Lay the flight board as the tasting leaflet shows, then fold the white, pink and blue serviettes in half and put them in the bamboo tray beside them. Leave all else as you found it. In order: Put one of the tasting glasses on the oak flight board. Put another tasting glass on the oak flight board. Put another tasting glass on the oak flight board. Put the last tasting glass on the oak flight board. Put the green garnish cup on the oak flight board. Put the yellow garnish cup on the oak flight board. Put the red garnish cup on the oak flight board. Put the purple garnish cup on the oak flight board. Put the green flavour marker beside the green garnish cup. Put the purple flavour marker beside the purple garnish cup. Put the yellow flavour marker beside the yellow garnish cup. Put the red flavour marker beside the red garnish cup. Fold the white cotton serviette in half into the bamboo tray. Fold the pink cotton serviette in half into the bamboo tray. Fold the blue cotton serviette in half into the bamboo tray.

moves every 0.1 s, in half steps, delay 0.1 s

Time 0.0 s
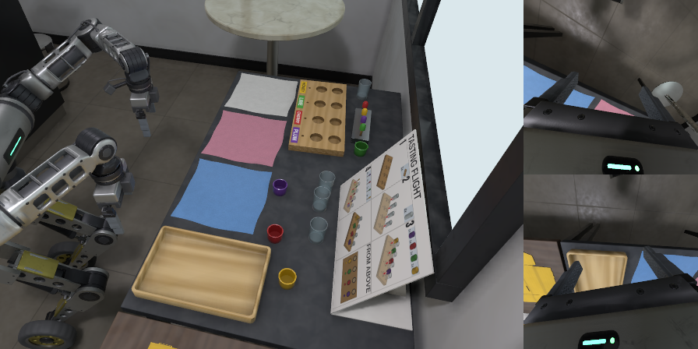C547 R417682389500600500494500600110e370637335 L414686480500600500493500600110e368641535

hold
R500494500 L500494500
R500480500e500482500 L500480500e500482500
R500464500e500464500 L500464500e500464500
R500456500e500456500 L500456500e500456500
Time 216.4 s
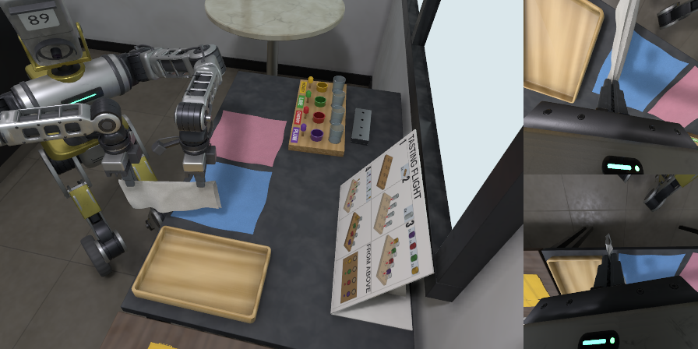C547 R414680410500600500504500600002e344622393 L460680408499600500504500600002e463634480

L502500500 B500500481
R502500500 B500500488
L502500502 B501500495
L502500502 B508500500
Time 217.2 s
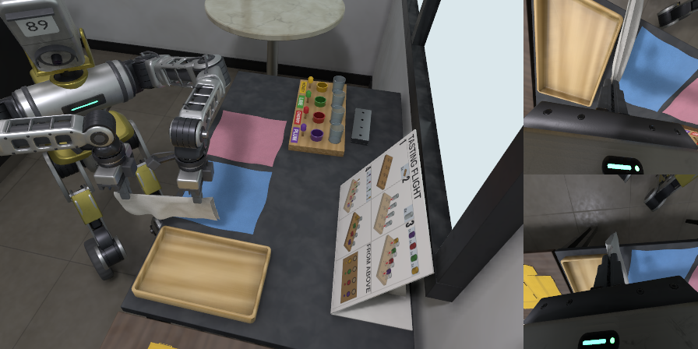C547 R418680398500600500508500600002e345622386 L463680395499600499507501600002e468634468

B555500500
B551500500
B542500500
B529500500
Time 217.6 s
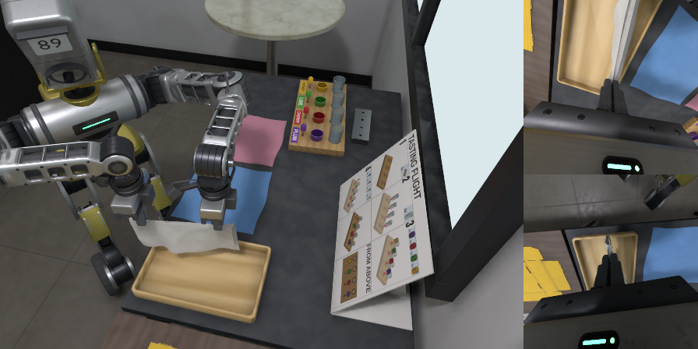C547 R433680377500600500508500600002e362622363 L478680374499600500507500600002e484634445

B514500500
hold
hold
hold
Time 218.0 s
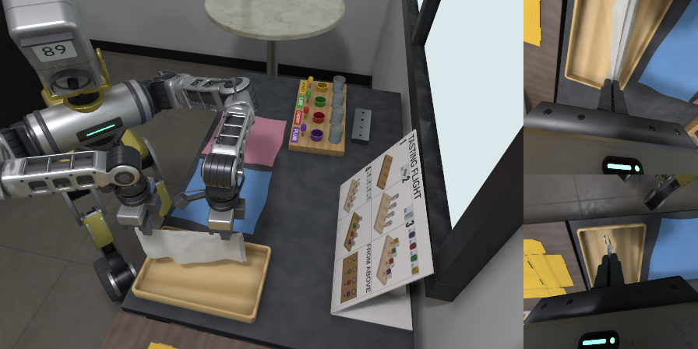C547 R435680374500600500508500600002e364622360 L480680371499600500508500600002e486634442

hold
R500500500
hold
hold
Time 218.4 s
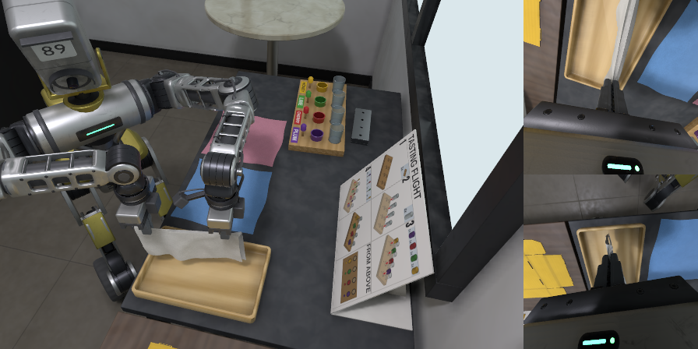C547 R435680374500600500508500600002e364622361 L480680371499600500508500600002e486634443

hold
hold
hold
hold
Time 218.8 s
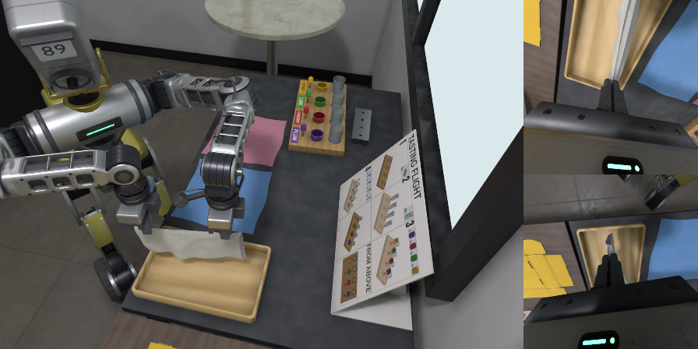C547 R435680374500600500508500600002e364622360 L480680371499600500507500600002e486634443

hold
hold
hold
hold
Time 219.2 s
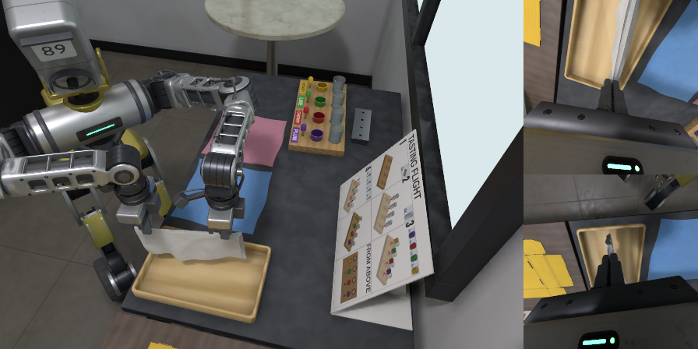C547 R435680374500600500508500600002e364622360 L480680371499600500507500600002e486634443

hold
hold
hold
hold
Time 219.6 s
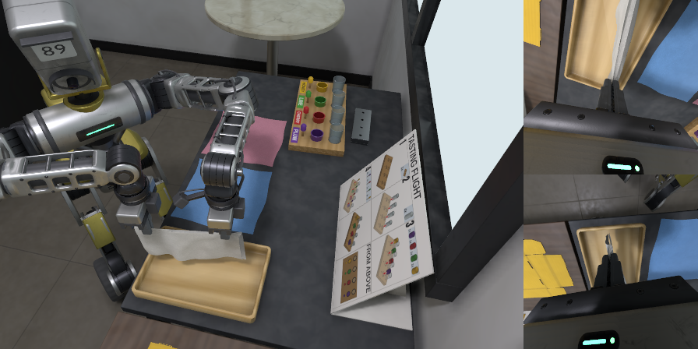C547 R435680374500600500508500600002e364622360 L480680371499600500508500600002e486634443

L500500500
hold
R500500498 L501500496498502500500
R501500494498502502500 L502500488496502499500
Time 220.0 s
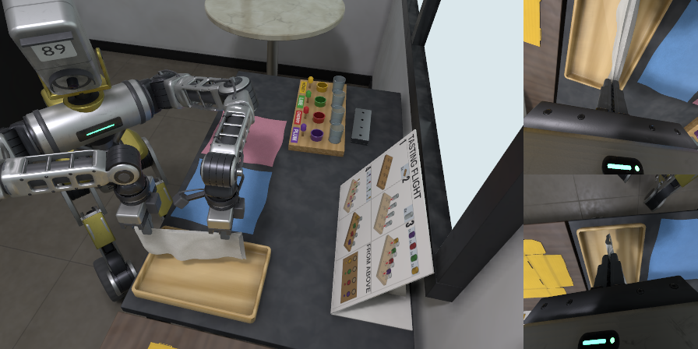C547 R435680374500600500508500600002e364622360 L480680371499600499508501600002e486634443

R504502488494504501500 L504502478494504501500
R505502483492506501500 L505504468492506501500
R506502479492508501500 L506504462490508500500
R506502477489508502500 L505502458488510500500
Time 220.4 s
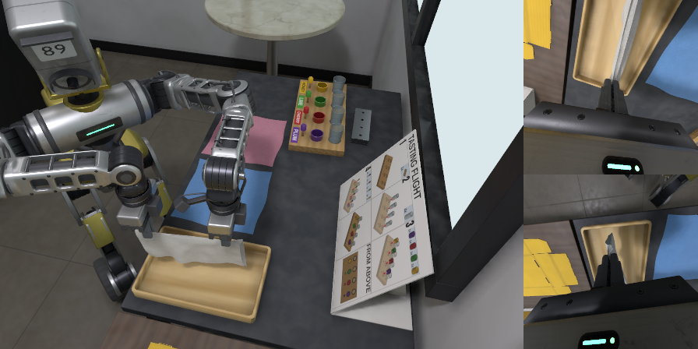C547 R436680371499600495512505599002e365622361 L481680364498600493512507599002e484636439

R508502477489508502500 L507502457488510502500
R508502477489508502500 L507504457488510502500
R506506473488508502500 L507506457488508500500
R507510467486510502500 L505508458488508500500
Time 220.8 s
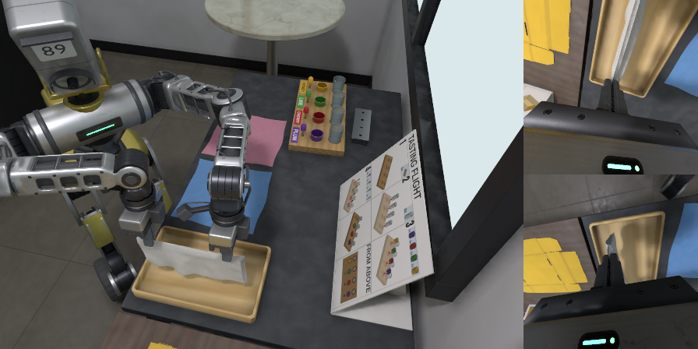C547 R437681366497599488517513598002e367621362 L482681356496599486519515597002e482638436

R507518469486508502500 L504518464488506500500
R504530472488506502500 L502528474490504500500
R501534480489504502500 L499534482491502503500
R500534488493502503500 L498534488494502501500
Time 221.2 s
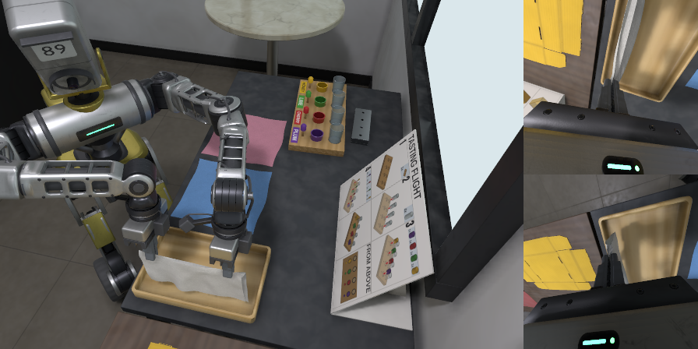C547 R438687359494597477522523595002e371623363 L483687348495597477522523595002e480643432

R499528494496500501500 L499528492496500501500
R499520496e502500500 L501518494
R498510498498500500500 L500510498498500500500
hold
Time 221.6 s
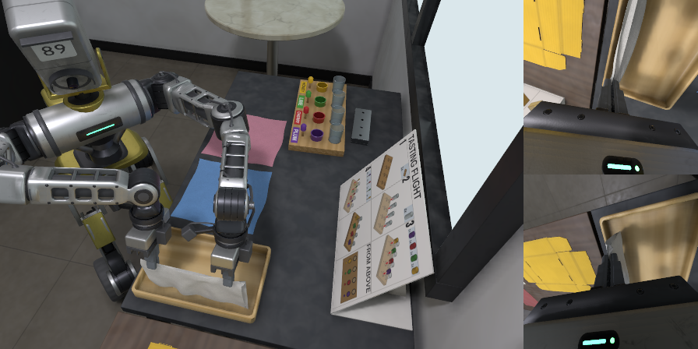C547 R438691358494597475522526594002e371624363 L483691347494597475522525594002e481645432

hold
hold
hold
hold
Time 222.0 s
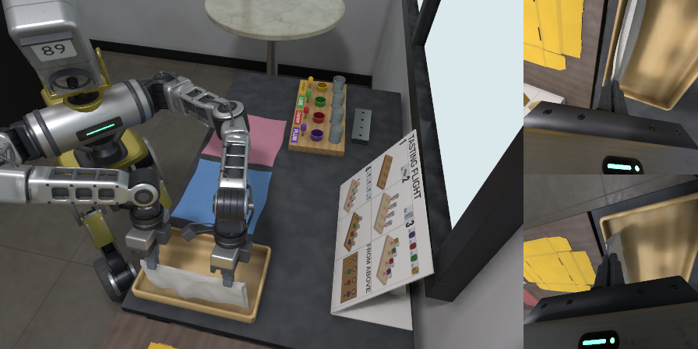C547 R438691358494597475522526594002e372624363 L483691347494597475523526594002e482645433

hold
hold
hold
hold
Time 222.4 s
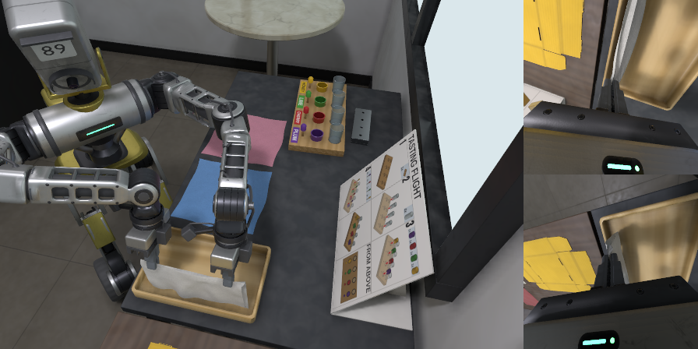C547 R438691358494597475522526594002e372623363 L483691347494597475523526594002e481645433

hold
hold
hold
R500506502 L500506502498500502500
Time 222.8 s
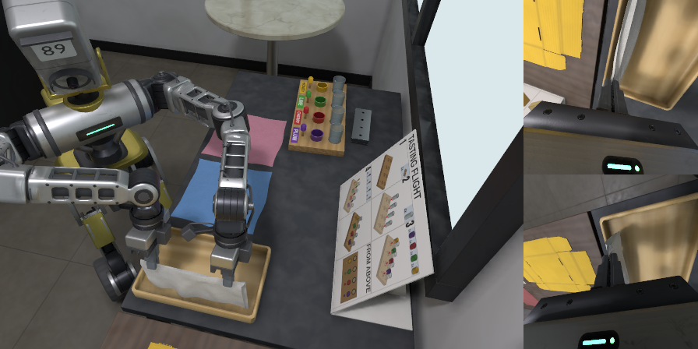C547 R438691358494597475522526594002e372623363 L483691347494597475523526594002e481645433

R499514504498500502500 L499514504e510500512
R501520508494500501500 L501520508496500501500
R502524511492500501500 L502522511493500503500
R504524515491500503500 L504522515491500503500
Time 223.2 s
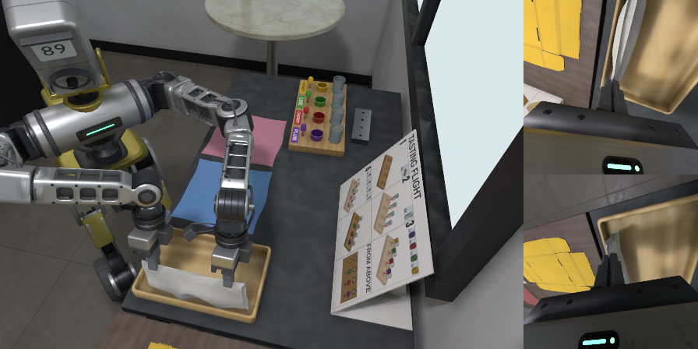C547 R438694359493596472522529593002e373624363 L482694349493596472522529593002e484646435

R503522519491500503500 L505520517489500502500
R503520521491500503500 L505520521491500503500
R503520521491500503500 L505520521491500503500
R505520521492500501500 L505520519491500503500
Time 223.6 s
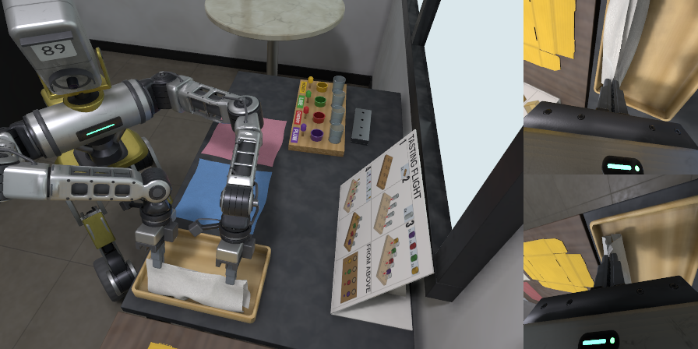C547 R439700364491593465521536591002e378625366 L483700353491593465521536591002e492649445

R505518519492500501500 L505518521491500503500
R505518521493500503500 L505518521492500501500
R505518521493500503500 L505518521492500501500
R505518521491500503500 L505518521493500503500
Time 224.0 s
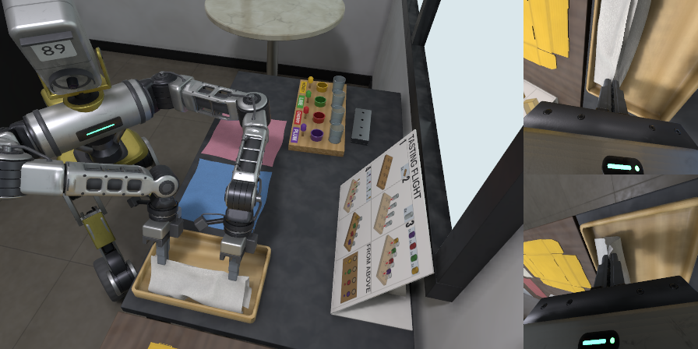C547 R440704368490591460521541589002e382625369 L484703357490591460521542588002e496651450

R504518523492500501500 L505518521493500503500
R505518521492500501500 L505518521492500501500
R503518521491500503500 L505518521492500501500
R503518521491500503500 L505518521491500503500
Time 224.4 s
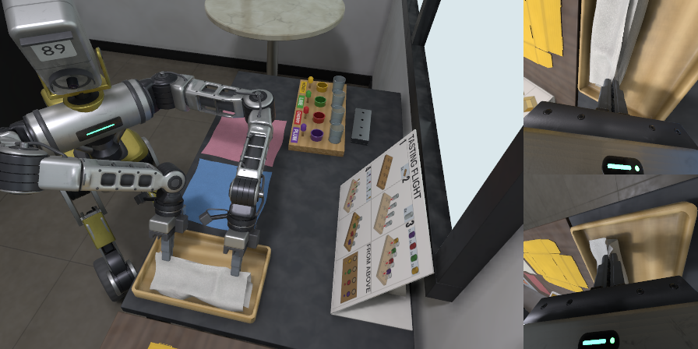C547 R441708372489588454520547586002e387627372 L485707362489588454520547586002e499654458

R505518521494500501500 L505520521491500503500e511504532
R505518521494500501500 L507518521494500501500e509502530
R505518521491500503500 L507516521494500501500
R504516523491500503500 L505518521491500503500
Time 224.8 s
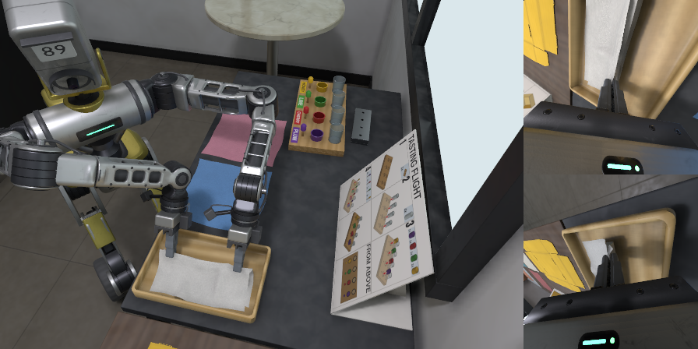C547 R442712377488585449520552583002e392629377 L486711367488585449519552583002e502656465

R504516523494500501500e521526509 L505516521491500503500
R503512517494500501500e514530500 L503512519494500501500
R502508512496500501500e512522502 L504508513
Re506510501 L503504507498500500500
